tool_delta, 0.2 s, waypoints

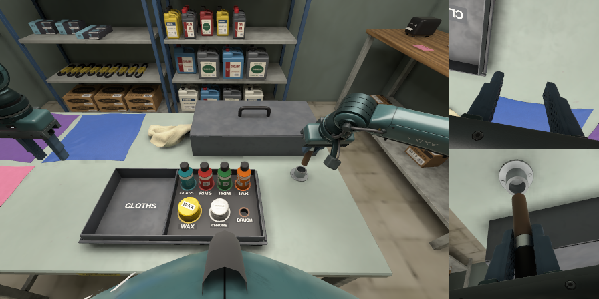R 260 409 413, 0 90 43, -100 0 0, 20. L -439 353 335, -1 100 0, -100 -1 2, 48. Base. Head 0 45. Camera 539, 0 71 71, 100 0 0

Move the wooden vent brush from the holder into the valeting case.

R505512469500500500497 L500500500 B500500500 E500499
